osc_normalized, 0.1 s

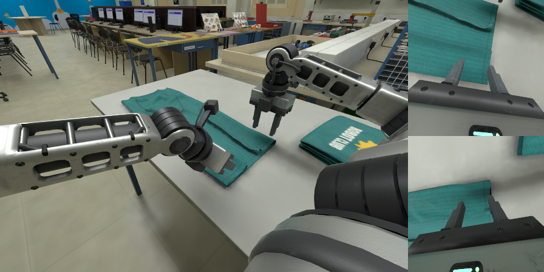R 305 -512 863, 0 0 -100, -100 -2 0, 50. L 303 -310 859, 2 -66 -75, -100 -2 0, 51. Base. Head -43 37. Camera 103 -59 1174, 58 -54 -60, -68 -73 0

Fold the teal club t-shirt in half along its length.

[0.000, 0.000, -0.025, 0.000, 0.000, 0.000, 0.09, -0.004, -0.004, -0.023, 0.000, 0.000, 0.000, 0.07, 0.000, 0.000, 0.000, 0.000, 0.000]
